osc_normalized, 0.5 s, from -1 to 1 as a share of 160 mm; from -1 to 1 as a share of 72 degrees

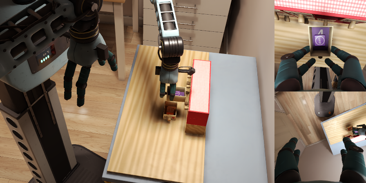R 336 -93 1312, 0 0 -100, 0 100 0, 112, tips 19 -66 131, 19 66 131, -19 66 131, -19 -66 131. L 362 276 939, -2 0 -100, 47 -88 -1, 45, tips 18 31 131, 19 -30 131, -19 -20 129, -19 20 129. Base. Camera 718 -492 1873, -36 56 -74, 85 53 -1

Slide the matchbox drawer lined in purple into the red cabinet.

[-0.002, -0.001, 0.001, 0.000, 0.000, 0.000, -1.00, 0.000, 0.000, 0.000, 0.000, 0.000, 0.000, 0.000, 0.000, 0.000, 0.000, 0.000, 0.000, 0.026, -0.003, 0.005, 0.004, -0.003, -0.023, 0.46, 0.000, 0.000, 0.000, 0.000, 0.000, 0.000, 0.000, 0.000, 0.000, 0.000, 0.000, 0.000, 0.000, 0.000, 0.000]
